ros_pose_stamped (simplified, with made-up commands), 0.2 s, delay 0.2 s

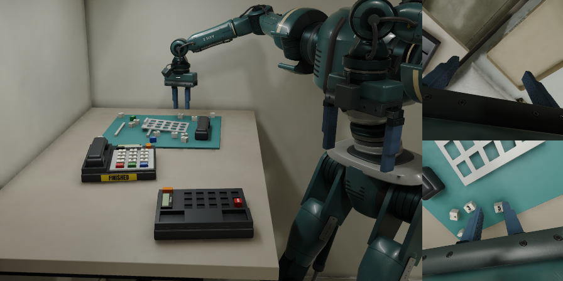R 166 -702 63, -1 2 -100, 63 -78 -2, 34. L 397 309 238, 0 0 -100, 0 100 0, 110. Base. Camera 980 802 497, -50 -80 -32, -85 53 1
right_pose: {position: {x: 0.1655, y: -0.7019, z: 0.0628}, orientation: {x: -0.942, y: -0.334, z: 0.000, w: 0.010}}
right_gripper: {position: 0.0336}
left_pose: {position: {x: 0.3974, y: 0.3092, z: 0.2379}, orientation: {x: 0.000, y: 1.000, z: 0.000, w: 0.000}}
left_gripper: {position: 0.1100}
base: {forward: 0.0000, left: 0.0000, turn_left: 0.000}

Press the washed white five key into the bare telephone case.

right_pose: {position: {x: 0.1590, y: -0.7212, z: 0.0482}, orientation: {x: -0.942, y: -0.335, z: 0.002, w: 0.007}}
left_pose: {position: {x: 0.3974, y: 0.3093, z: 0.2376}, orientation: {x: 0.000, y: 1.000, z: 0.000, w: 0.000}}
